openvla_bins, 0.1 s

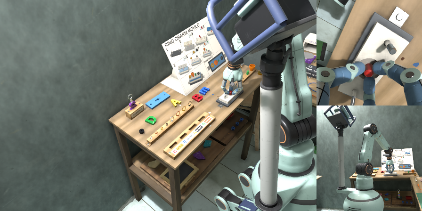R 369 -74 1333, 9 72 69, -72 -42 54, 15, tips 0 -16 146, 13 7 147, -14 8 146. Base. Camera 923, -9 -73 -68

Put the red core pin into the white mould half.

126 122 121 128 128 128 102 128 119 128 136 133 128 121 133 128 128 128 128
